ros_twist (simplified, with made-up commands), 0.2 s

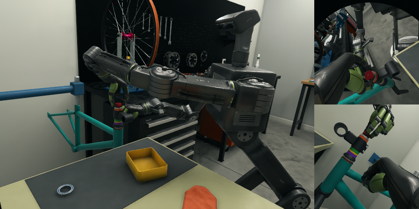R 526 -94 18, 62 36 -69, 61 33 72, 0, tips 15 42 123, 21 52 126, 4 50 125, -12 51 122, -28 53 109. L 527 -5 146, 1 0 -100, 72 69 0, 34, tips 15 -22 124, 24 -71 125, 6 -71 125, -10 -40 66, -21 -39 60. Base. Camera 414 896 414, -6 -96 -28, -100 4 6

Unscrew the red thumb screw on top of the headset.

right_twist: {linear: {x: 0.000, y: 0.000, z: 0.000}, angular: {x: 0.00, y: 0.00, z: 0.00}}
right_gripper: {position: 0.000}
right_thumb: {thumb_x: 0.000, thumb_y: 0.000, thumb_z: 0.000}
right_index: {index_x: 0.000, index_y: 0.000, index_z: 0.000}
right_middle: {middle_x: 0.000, middle_y: 0.000, middle_z: 0.000}
right_ring: {ring_x: 0.000, ring_y: 0.000, ring_z: 0.000}
right_little: {little_x: 0.000, little_y: 0.000, little_z: 0.000}
left_twist: {linear: {x: -0.002, y: 0.001, z: -0.003}, angular: {x: 0.00, y: 0.00, z: 0.00}}
left_gripper: {position: 0.034}
left_thumb: {thumb_x: 0.000, thumb_y: 0.000, thumb_z: 0.000}
left_index: {index_x: 0.000, index_y: 0.000, index_z: 0.000}
left_middle: {middle_x: 0.000, middle_y: 0.000, middle_z: 0.000}
left_ring: {ring_x: 0.000, ring_y: 0.000, ring_z: 0.000}
left_little: {little_x: 0.000, little_y: 0.000, little_z: 0.000}
cmd_vel: {linear: {x: 0.000, y: 0.000}, angular: {z: 0.00}}
